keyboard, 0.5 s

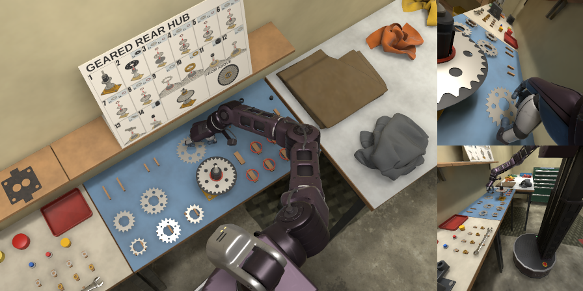R -65 1406 616, 0 100 -1, -99 0 -14, 25, tips 13 13 91, 13 65 92, 5 37 63, -8 34 56, -18 33 50. Base. Camera 2256, -1 92 40, 100 1 0

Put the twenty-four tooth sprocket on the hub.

> a3 f19 w7 q1
